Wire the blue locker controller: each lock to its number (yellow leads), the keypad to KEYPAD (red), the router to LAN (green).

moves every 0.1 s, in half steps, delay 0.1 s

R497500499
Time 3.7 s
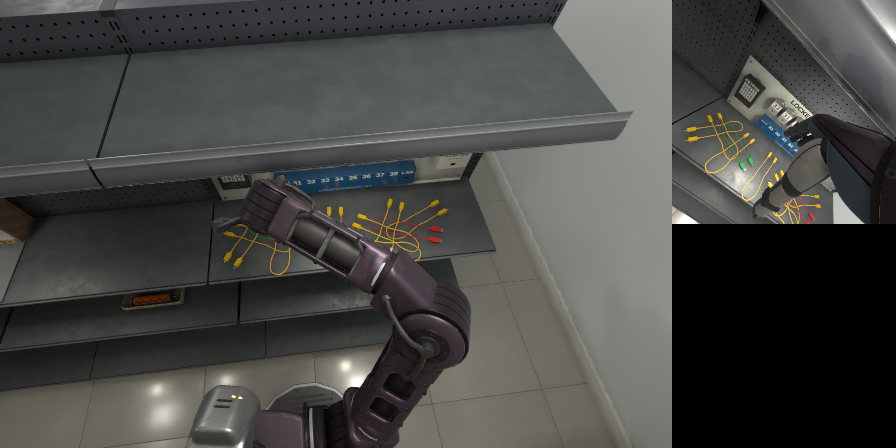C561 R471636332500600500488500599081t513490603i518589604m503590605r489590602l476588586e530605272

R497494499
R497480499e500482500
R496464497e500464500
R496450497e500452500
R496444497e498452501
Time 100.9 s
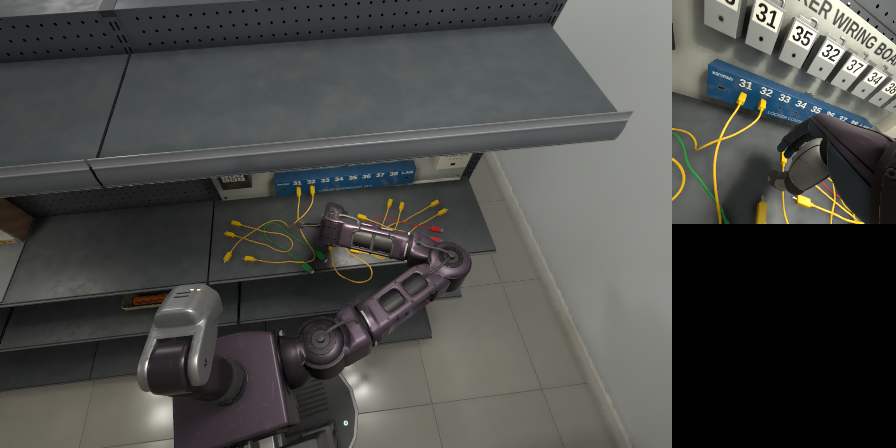C561 R491709371477596513528494596025t512521604i517559605m504558605r489559603l477561591e556664316

R490498498 B505536500
B507547500
B508555500
B508561500
B508564500
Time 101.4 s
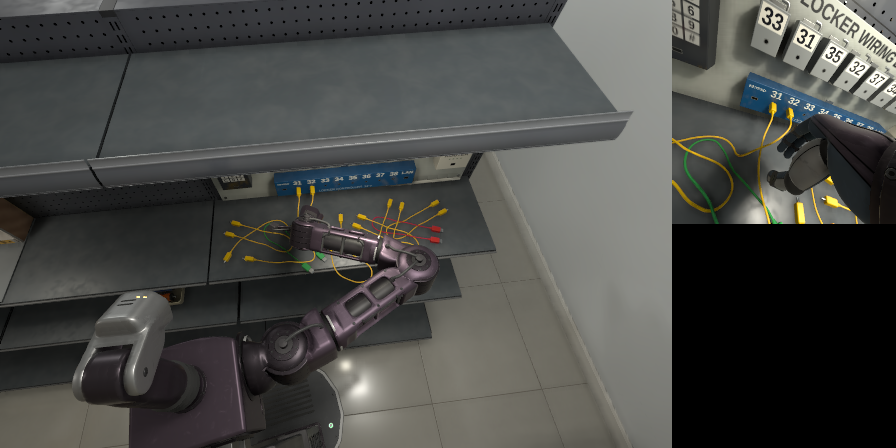C561 R467708368477596513528494596025t512521604i517559605m504558605r489559603l477561591e531664313

B509565501
B509564501
B508559500
B507553500
B506544500
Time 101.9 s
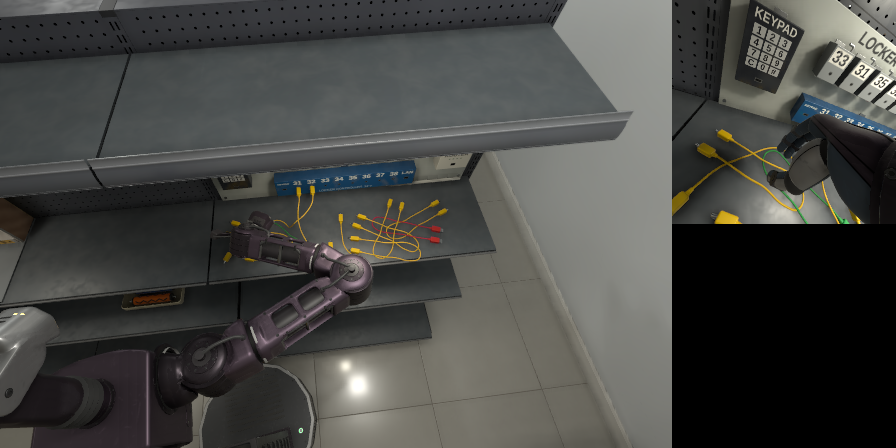C561 R434709363477597513528494596025t512521604i517559605m504558605r489559603l477561591e499664308

B504533500
B503521500
hold
hold
hold
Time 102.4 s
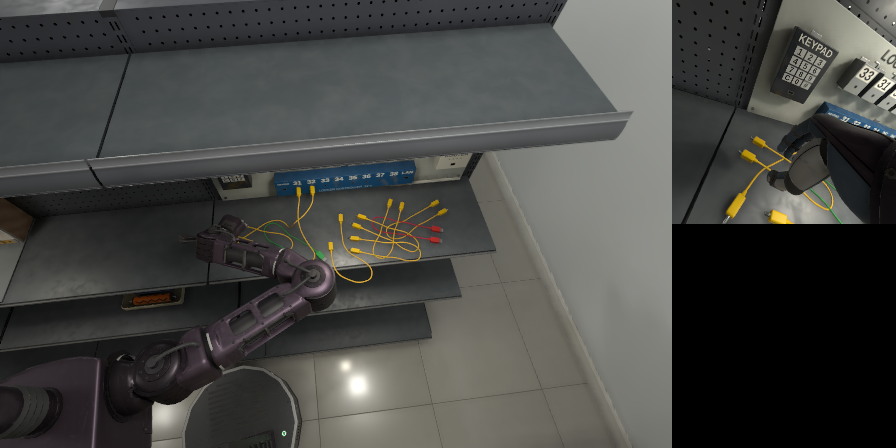C561 R421708361477597513528494596025t512521604i517559605m504558605r489559603l477561591e489664306

hold
hold
hold
hold
hold
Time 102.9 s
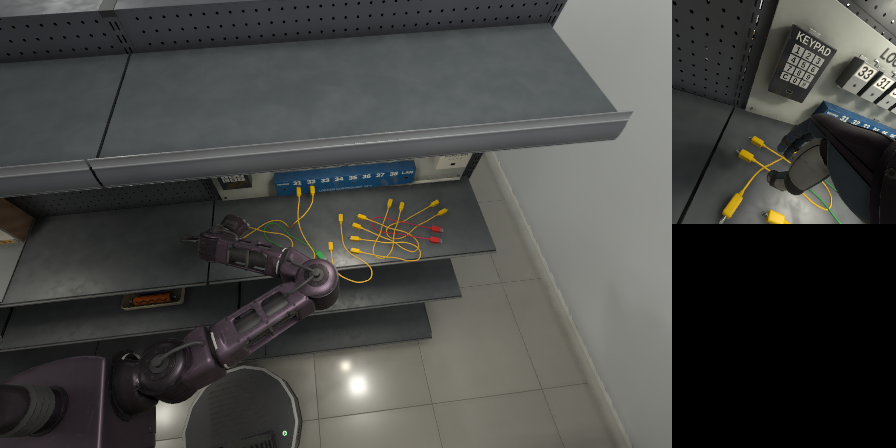C561 R422709361477596513528494596025t512521604i517559605m504558605r489559603l477561591e489664307

hold
R497504506498498501500
R493508517496496505500
R492518533492496506500
R493528547490496507500
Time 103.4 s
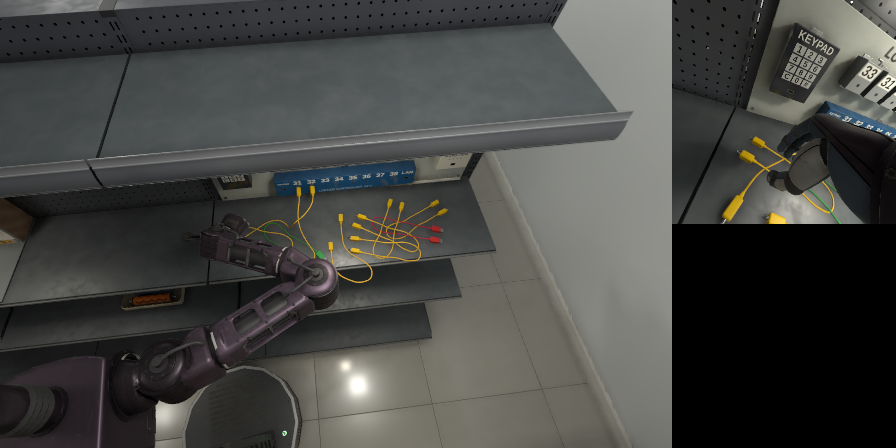C561 R422710364475596510526496596025t512521604i517559605m504558605r489559603l477561591e488665308

R494536562496498505500
R493540569502500499500
R495536559508504494500
R494528541510506493500
R497518524509504495500
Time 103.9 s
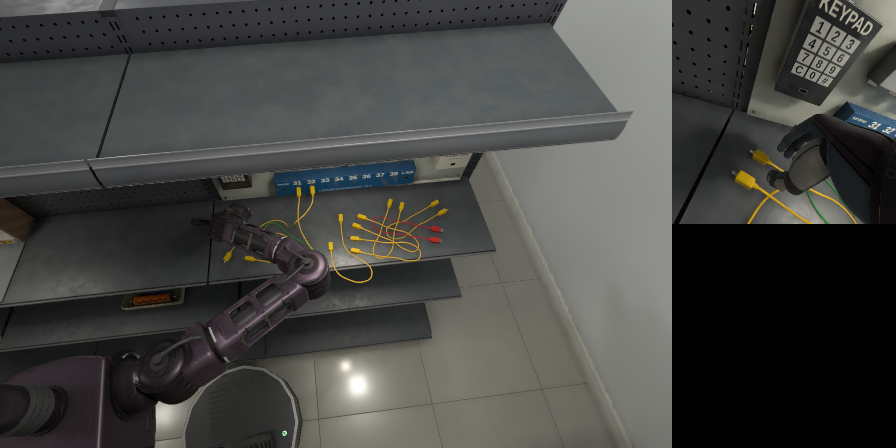C561 R421719378475596510526497596025t512521604i517559605m504558605r489559603l477561591e482669315

R498514513507502496500
R499508507
R497506504
hold
R497502499
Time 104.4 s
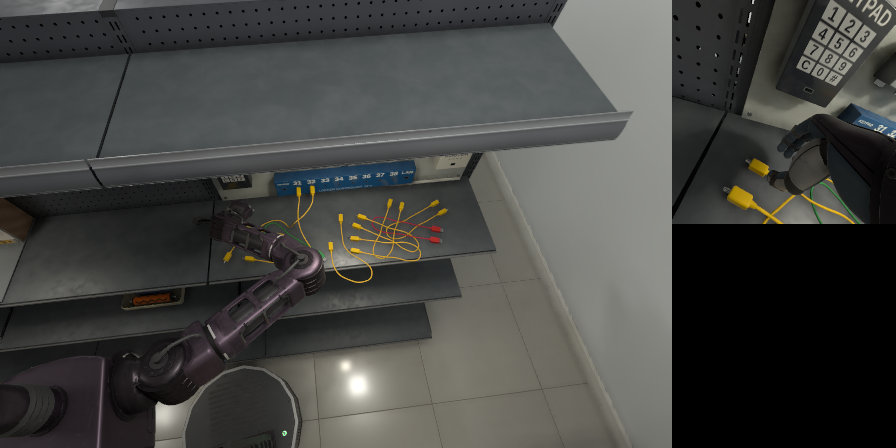C561 R421722382477596514528493596025t512521604i517559605m504558605r489559603l477561591e481670316

hold
hold
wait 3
R493510499500502500500
R488520502
R485526506
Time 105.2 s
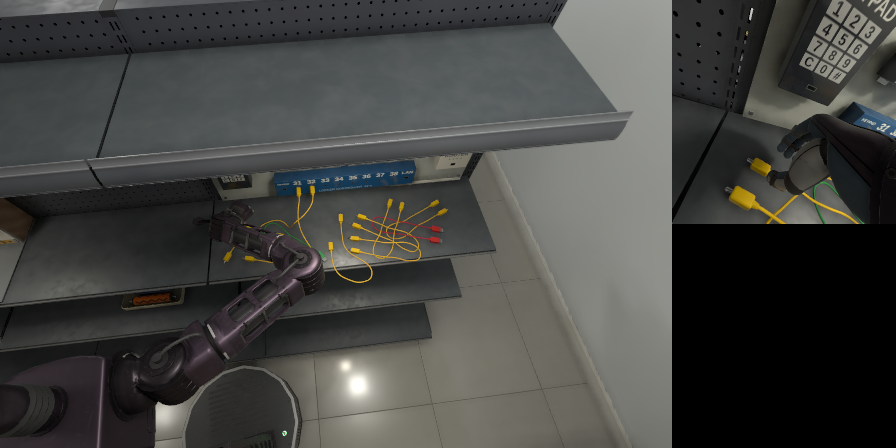C561 R420724382477596514528493596025t512521604i517559605m504558605r489559603l477561591e480671317

R485528506
R486526503
R488524502e488506511
R489518501
R494514501
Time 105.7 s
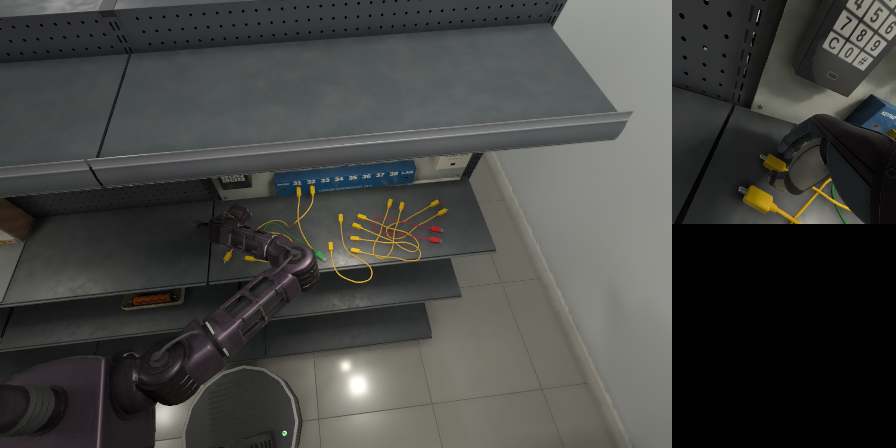C561 R417730383477596514528493596025t512521604i517559605m504558605r489559603l477561591e477674320

R497510499
R497506499
hold
hold
Rt500504500i500497500m500495500r500494500l500495500
hold
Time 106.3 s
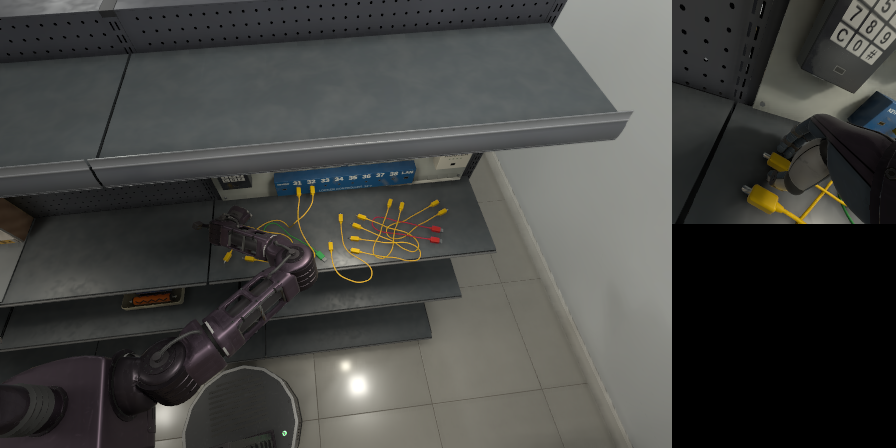C561 R417732384477596514528493596025t512521604i517559605m504558605r490559602l477561591e476674320

Ri500497500m500495500l500495500
R497500499500502500500t500503500i500497500m500495500r500494500l500496500
Rt500503500i500497500m500495500r500494500l500496500
Rt500503500i500497500m500495500r500494500l500496500
R498502496t500503500i500497500m500495500r500494500l500496500
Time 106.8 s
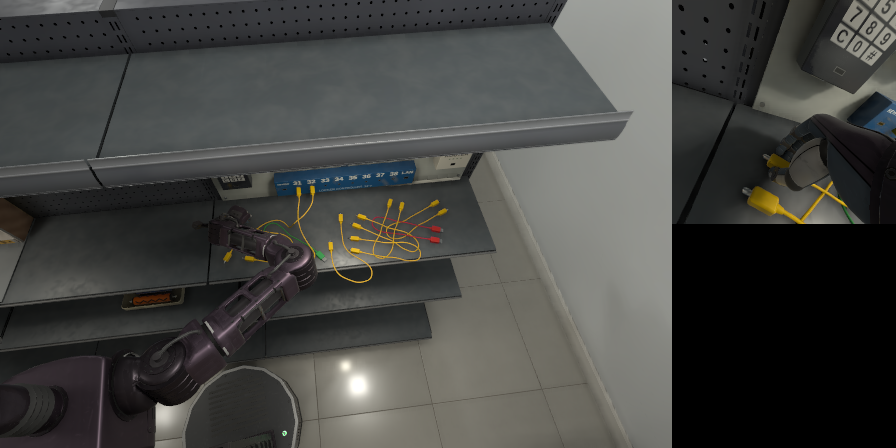C561 R416732384477596514529493595014t513526604i517554605m504550605r490550602l477553591e476674321

Rt500499500i500497500m500500499r500494500l500496500
Ri500497500m500501499r500494500l500496500
Ri500497500l500496500
Ri500496500l500496500
Rl500496500
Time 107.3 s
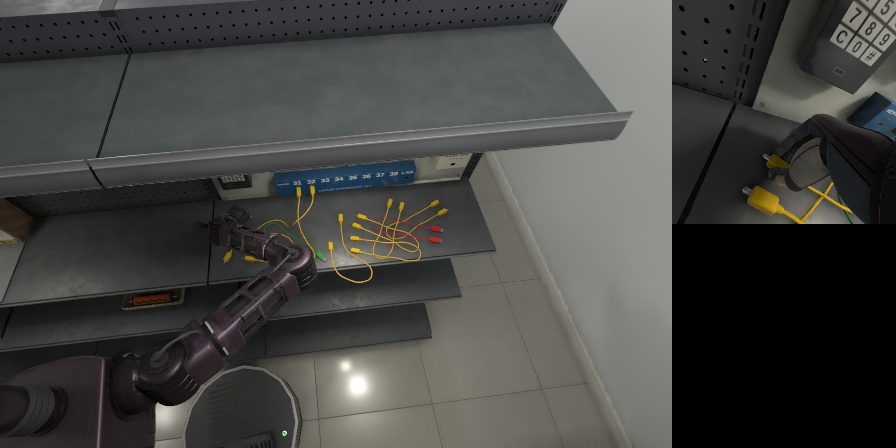C561 R416732384477596514529493595013t513524604i517549605m504550605r490543602l476546591e476674321

Rt500506499i500499500r500503500l501501500
Rt501513496i500497498m500498499
Rt502519494i500494497m500496499
Ri500492496r500501500
Rt501515495i500490496m500496498r500498499
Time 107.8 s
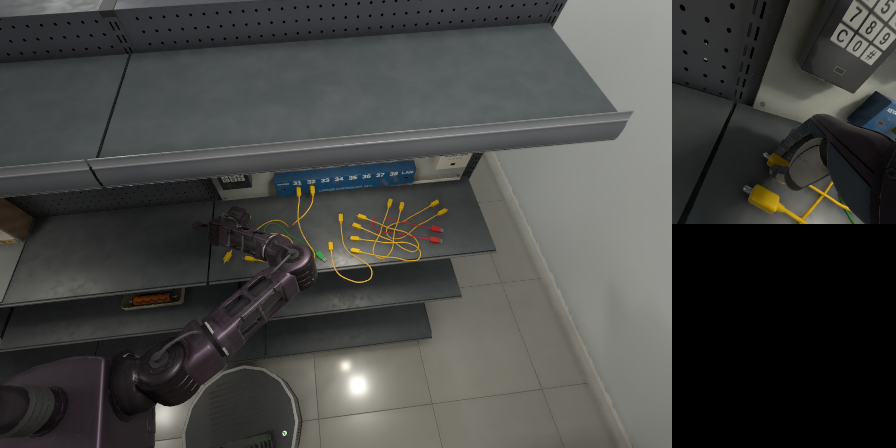C561 R416732384477596514529493595009t513528604i518550605m504550605r490544602l477547591e476674321

Ri499489496m500495498r500497499l500499500
Rt501516494i499490497r500499500
Ri499491497m500496499
R499500498
hold
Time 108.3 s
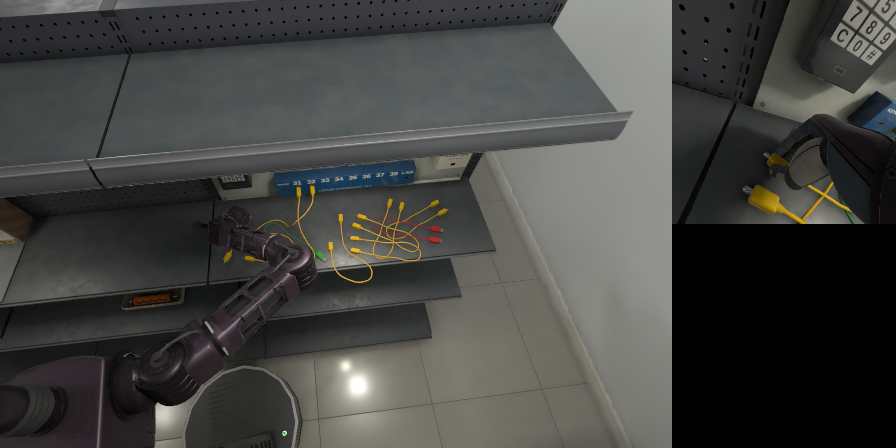C561 R416732384477596514529493595009t513528604i517550605m503549605r490544602l477546591e476674321

hold
hold
R499496498t501519493i500489496m500495498r500499499
R499490498i500488496
R497480499t501517494i500490497
R497470499t501513496i500491498m501496499r500499500
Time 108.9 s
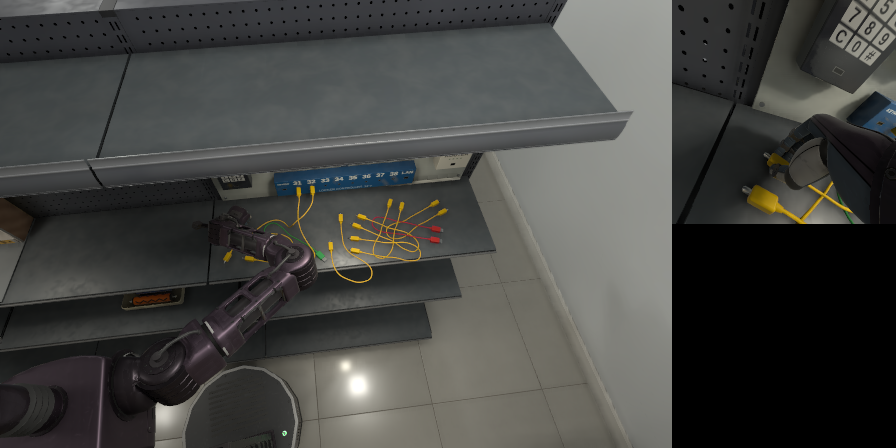C561 R417731384477596514529493595009t513528604i518550605m503549605r489544601l477546591e476674320

R498460496497502504500
R500452491493508508500i499491497
R502448483485518519500t501514495m500496498
R501452477477526530500
R501460472474532536500
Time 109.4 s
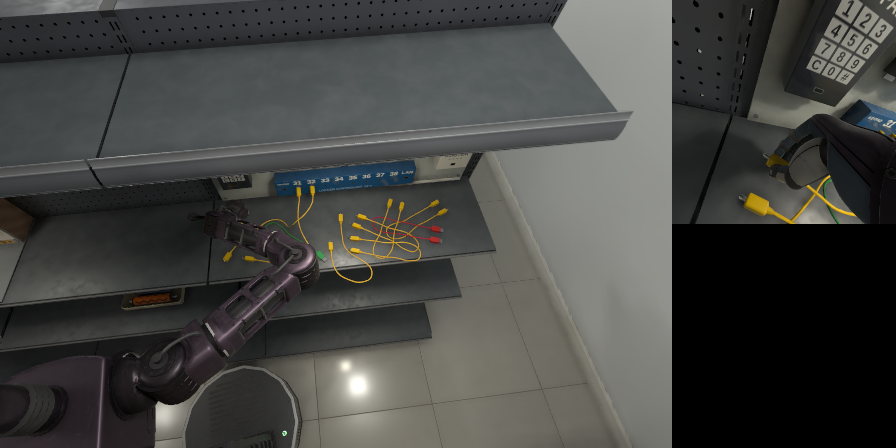C561 R417720382469595509537503593009t514528604i517550606m504549605r489544602l477546591e479669319

R497468468472534537500
R493476465470534538500
R492480463469532536500
R490482460467532535500e516488483
R488482459466532534500e511486487
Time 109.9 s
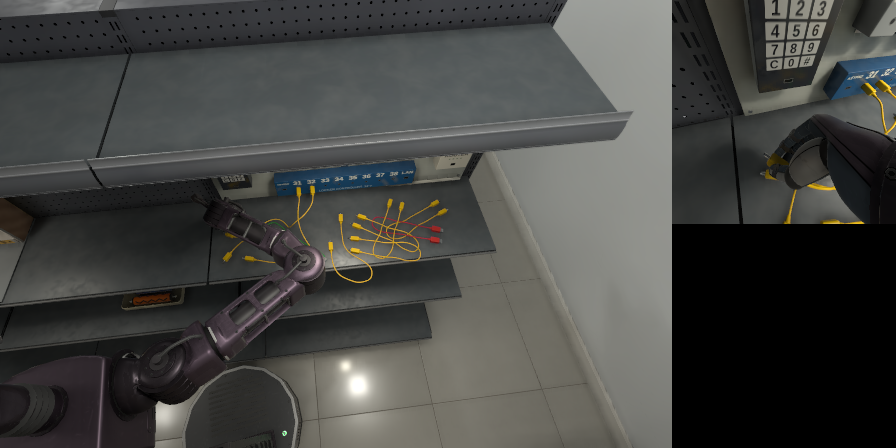C561 R415713373442581500555540573009t514528604i517550606m503549605r489544602l477546591e483667315

R484482456466532534500
R483484455465532532500
R480484452462532531500
R478486453460530527500r501498499
R479486459465524523500t501516494
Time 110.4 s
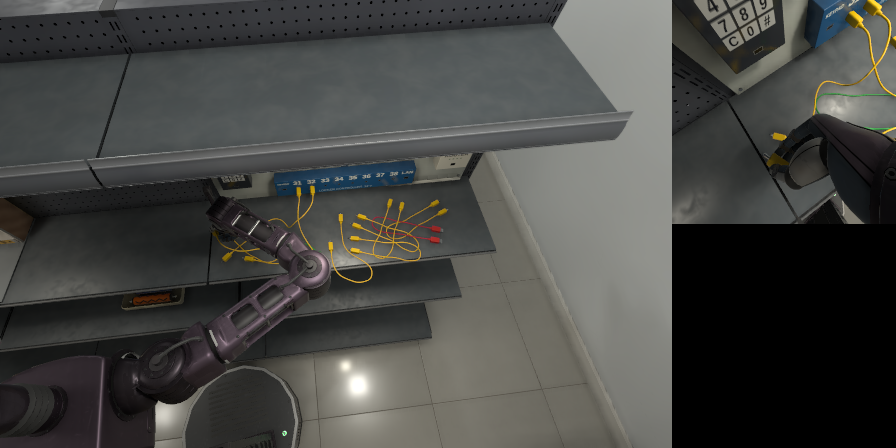C561 R411709363422563497556571543009t514528604i517550606m503549605r489544602l477546591e485666312

R480488465472518519500t501518494i500489496m500495498
R485492476482512514500t501516494i500490496m500496498
R490496485490508507500t500514496i500491497r500499500
Rt501515495i500490497m500495498l500498500
hold
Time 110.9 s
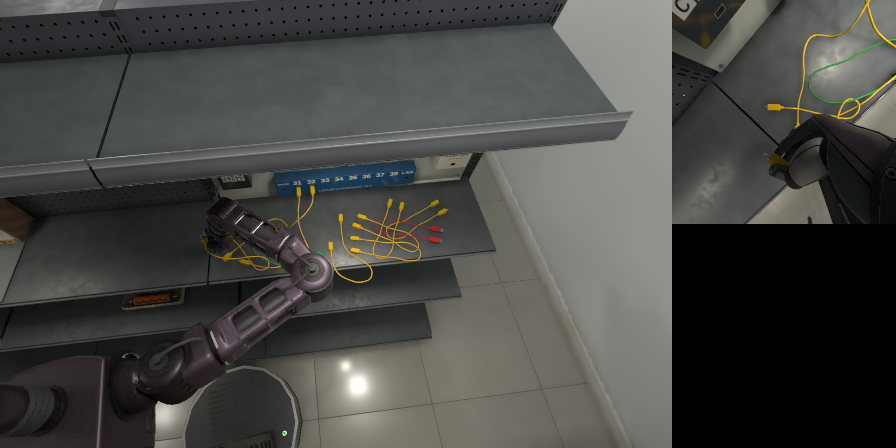C561 R407706356414550498549585518009t514528604i518550606m503549605r490544602l477546591e486665311

hold
hold
B499497500
B499490500
R501498497 B498482500
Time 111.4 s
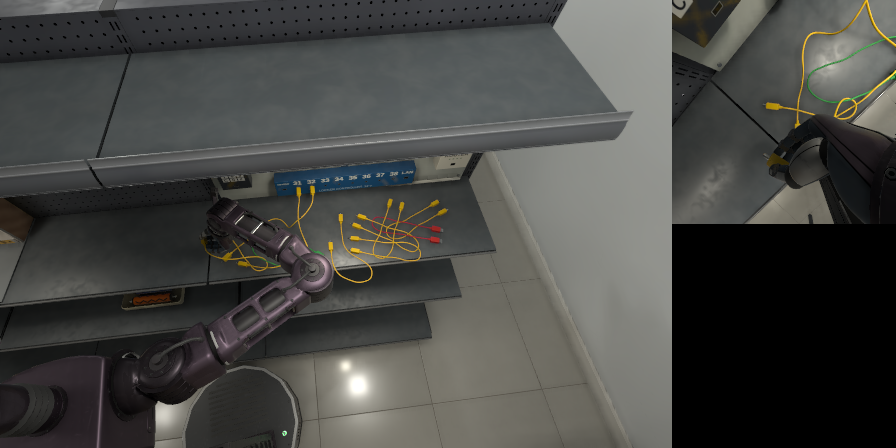C561 R407706356414550498549585517009t513528604i518550606m503549605r490544602l477544591e488665311

B496475500
B495468500
B494462500
B494456500
B493452500
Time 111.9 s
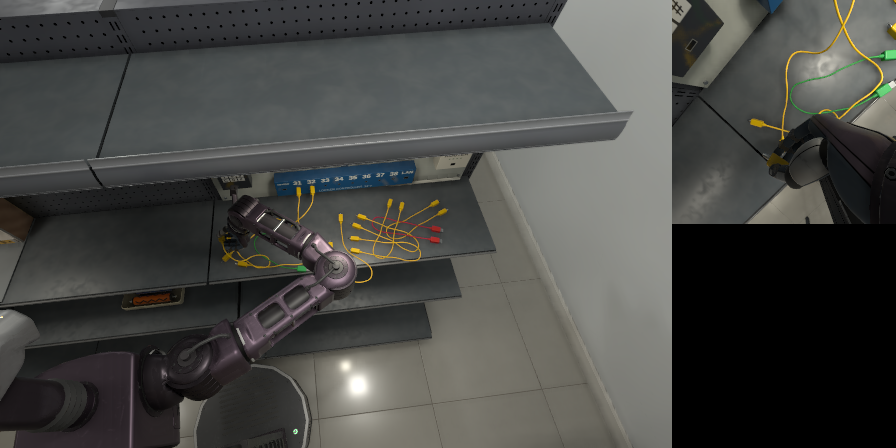C561 R422706358413550498549586517009t514528604i518550606m503549605r490544602l477544591e501665312

B492448500
B492444500
B492442500
B491440500
B491439500
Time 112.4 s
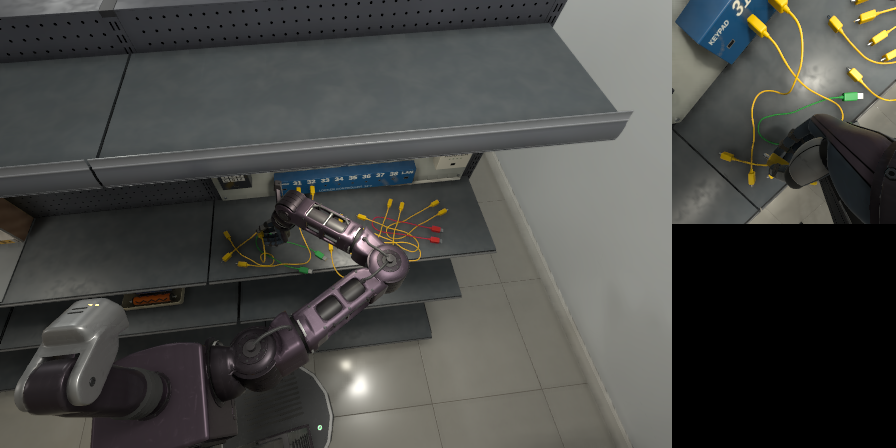C561 R453706362413550498549586517009t514528604i518550606m503549605r490544602l477544591e535665317

B491440500
B492442500
B492445500
B492448500
B493453500
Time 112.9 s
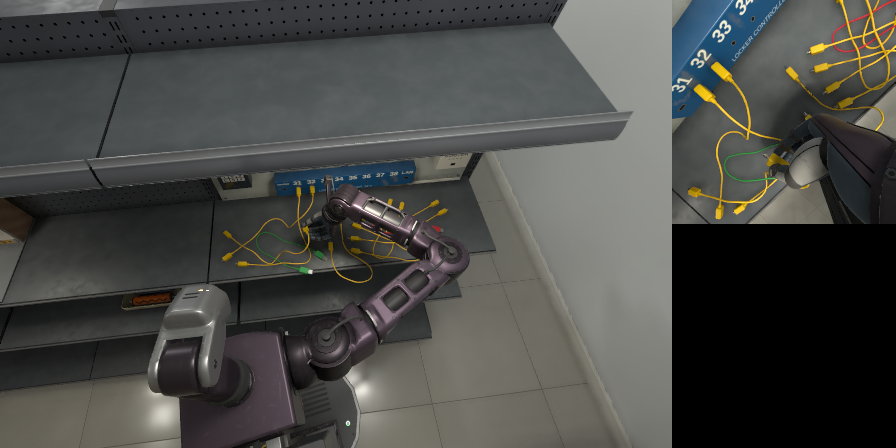C561 R484706366413550498549586517009t514528604i518550606m503549605r490544602l477544591e565665321

B494458500
B495463499
B495469500
B496477500
B498484500
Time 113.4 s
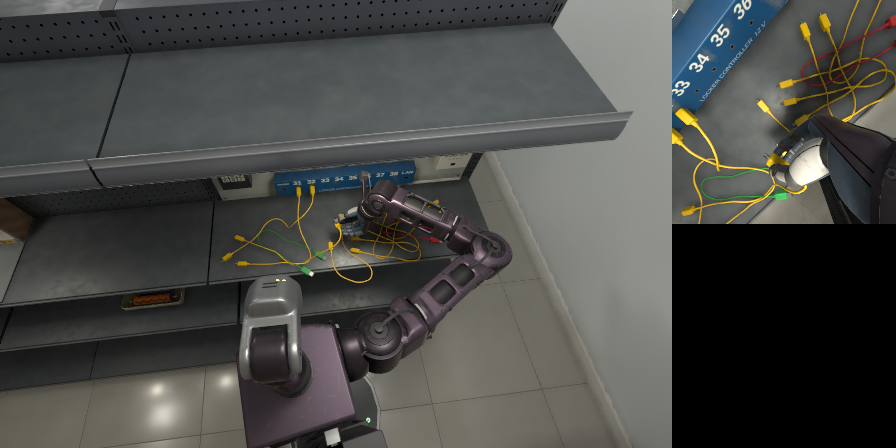C561 R503706369413550498549586517009t514528604i518550606m503549605r490544602l477544591e581665323

B499491500
hold
hold
hold
hold
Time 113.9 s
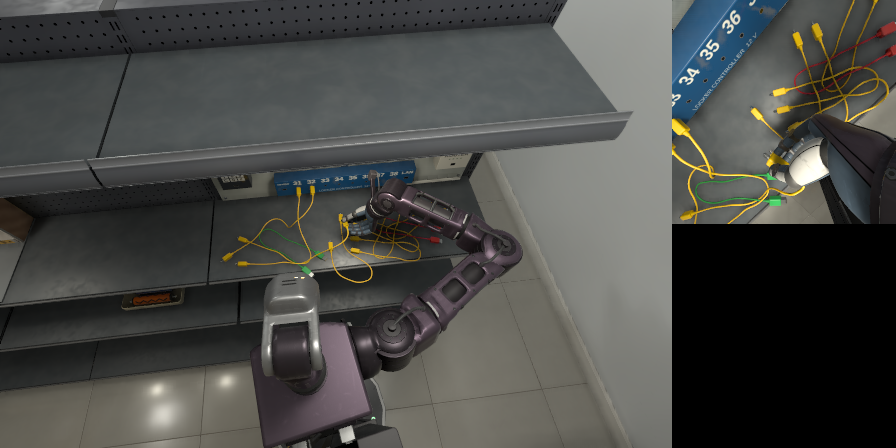C561 R507706369413550498549585517009t514528604i518550606m503549605r490544602l477544591e586665324

hold
hold
hold
hold
R493502504499502507500
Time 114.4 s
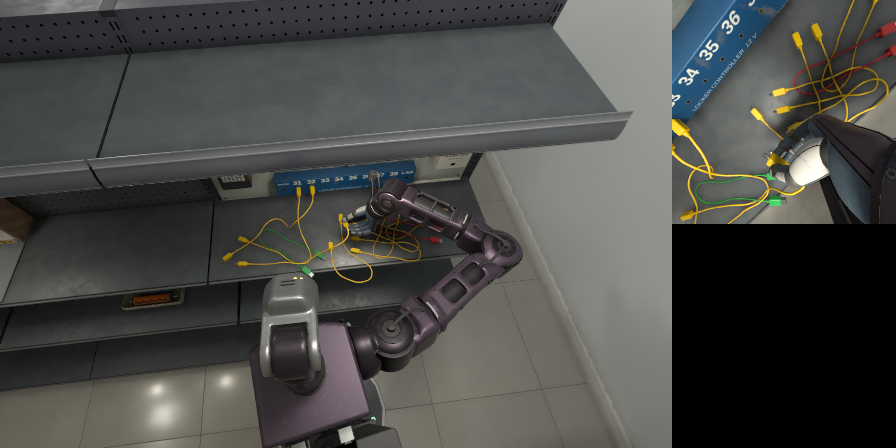C561 R507706369413550498549586517009t514528604i518550606m503549605r490544602l477544591e586665324

R490506512498504517500
R484514522495508530500
R478518532493512539500
R472524537492514545500t500516494i499489496r500498499
R469526541490516546500t501518494i499488496m501494498
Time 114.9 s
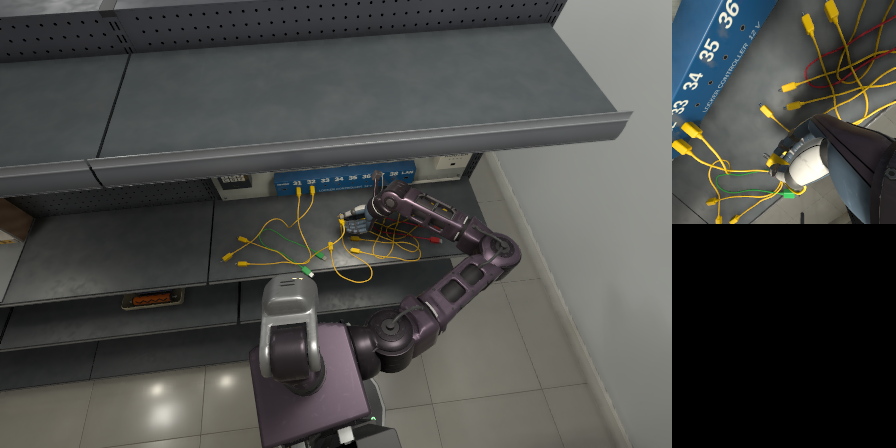C561 R504708373406533501533594512009t514528604i518550606m503549605r490544602l477544591e586668323

R468528542488516547500t501520492i499487495
R468526543489516544500t501521492m501493497r500498499
R473522539492514536500t501522492i498487495
R479518533493512526500
R486512525496508518500
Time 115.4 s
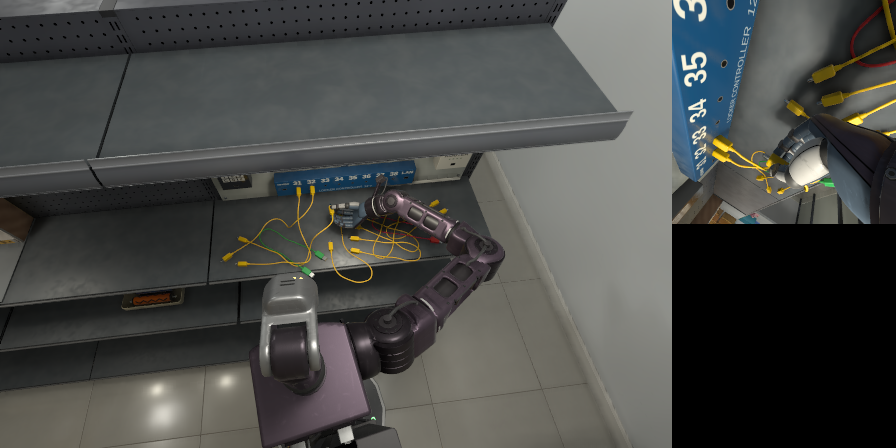C561 R497713384401497512497600501009t514528604i518550606m504549605r489544602l477544591e582677327

R490506516498504510500t501519493i500488496m500494498l500499500
R494502510t501516494i500489496
R497500506
R496498502
R496498500
